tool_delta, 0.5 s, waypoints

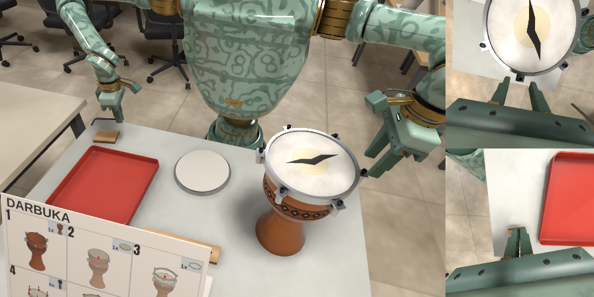R -312 619 710, 1 100 -1, 4 -1 -100, 5. L 312 385 347, -13 99 4, 23 -1 97, 40. Base. Camera 732, 4 72 69, 100 -5 0

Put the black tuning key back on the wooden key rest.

R478473526500499507496 L501501500 B500500500
